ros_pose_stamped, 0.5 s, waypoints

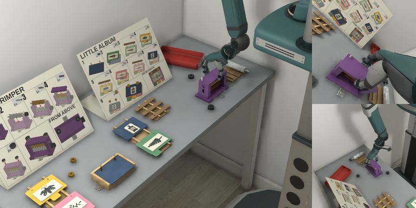R 429 3 93, 0 -2 -100, 100 0 0, 48, tips 15 16 125, 24 78 126, 7 79 125. Base. Camera -638 1428 1280, 56 -56 -61, -72 -70 -1
pose: {position: {x: 0.4286, y: 0.0031, z: 0.0931}, orientation: {x: 0.707, y: 0.707, z: -0.008, w: 0.008}}
gripper: {position: 0.0476}
thumb: {thumb_x: 0.0149, thumb_y: 0.0159, thumb_z: 0.1247}
index: {index_x: 0.0239, index_y: 0.0778, index_z: 0.1256}
middle: {middle_x: 0.0066, middle_y: 0.0792, middle_z: 0.1253}
base: {forward: 0.0000, left: 0.0000, turn_left: 0.000}

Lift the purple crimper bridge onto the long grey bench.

pose: {position: {x: 0.4286, y: 0.0031, z: 0.1231}, orientation: {x: 0.707, y: 0.707, z: -0.008, w: 0.008}}
gripper: {position: 0.0313}
thumb: {thumb_x: 0.0169, thumb_y: 0.0413, thumb_z: 0.1186}
index: {index_x: 0.0221, index_y: 0.0624, index_z: 0.1227}
middle: {middle_x: 0.0057, middle_y: 0.0668, middle_z: 0.1223}
base: {forward: -0.0001, left: 0.0000, turn_left: 0.000}
